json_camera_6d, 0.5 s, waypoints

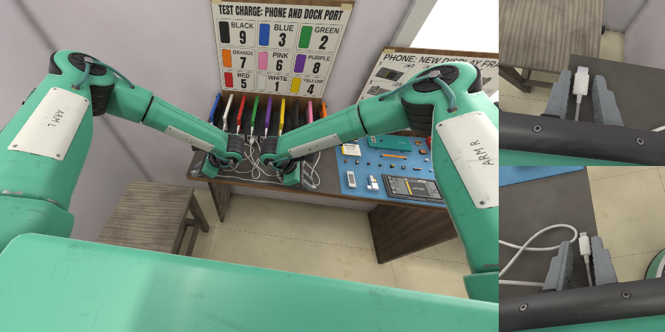R 212 62 709, 69 50 52, -15 80 -58, 22. L -196 18 746, -70 34 63, 15 -80 59, 25. Base. Camera 629, 0 -59 -81
{"right": {"position": [0.212, 0.062, 0.709], "rotation": [0.708, -0.326, -0.627, -0.145, 0.801, -0.580], "gripper": 0.022}, "left": {"position": [-0.196, 0.018, 0.746], "rotation": [-0.702, -0.503, -0.505, 0.148, -0.796, 0.587], "gripper": 0.025}, "base": [0.000, 0.000, 0.000]}

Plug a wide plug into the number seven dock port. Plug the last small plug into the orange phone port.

{"right": {"position": [0.219, 0.065, 0.713], "rotation": [0.707, -0.326, -0.628, -0.145, 0.802, -0.580], "gripper": 0.022}, "left": {"position": [-0.197, 0.019, 0.747], "rotation": [-0.702, -0.502, -0.505, 0.149, -0.797, 0.586], "gripper": 0.025}, "base": [0.000, 0.000, 0.000]}
